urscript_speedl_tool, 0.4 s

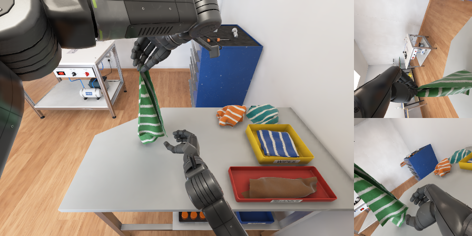R -18 435 356, -73 37 57, 62 0 79, 36, tips 15 22 124, 21 72 125, 4 72 125, -12 73 121, -28 75 109. L -99 209 441, -67 72 -18, 26 0 -96, 0, tips 14 -45 123, 20 -53 126, 5 -48 126, -13 -47 121, -27 -49 109. Base. Head 0 40. Camera 574, 0 68 73, 100 0 0

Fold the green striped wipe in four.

speedl(in_tool([0.015, 0.017, 0.069, 0.01, -0.06, 0.00]), a=5) # right
rq_move(160) # right
set_thumb([0.000, 0.000, 0.000]) # right
set_index([0.000, 0.000, 0.000]) # right
set_middle([0.000, 0.000, 0.000]) # right
set_ring([0.000, 0.000, 0.000]) # right
set_little([0.000, 0.000, 0.000]) # right
speedl(in_tool([0.001, -0.001, 0.000, 0.00, 0.00, 0.00]), a=5) # left
rq_move(255) # left
set_thumb([0.000, 0.000, 0.000]) # left
set_index([0.000, 0.000, 0.000]) # left
set_middle([0.000, 0.000, 0.000]) # left
set_ring([0.000, 0.000, 0.000]) # left
set_little([0.000, 0.000, 0.000]) # left
set_base([0.000, 0.000, 0.000])
set_head([0.00, 0.00])
